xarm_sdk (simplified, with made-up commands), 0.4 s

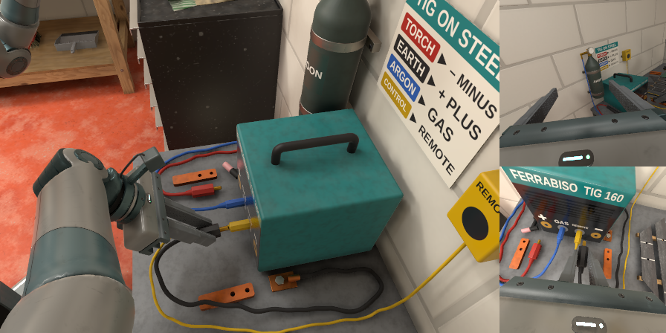R 562 -57 96, 60 8 -79, 13 -99 0, 24. L 512 409 405, 91 -41 -10, -42 -90 -11, 128. Camera 590 -384 670, 10 63 -77, 99 -14 1
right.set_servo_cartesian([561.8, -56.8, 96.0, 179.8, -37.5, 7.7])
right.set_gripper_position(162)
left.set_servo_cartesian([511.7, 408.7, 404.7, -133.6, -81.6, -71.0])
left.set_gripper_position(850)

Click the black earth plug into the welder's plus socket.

right.set_servo_cartesian([568.2, 47.3, 98.0, 179.5, -37.6, 4.6])
right.set_gripper_position(2)
left.set_servo_cartesian([512.5, 410.1, 404.0, -133.4, -81.6, -71.2])
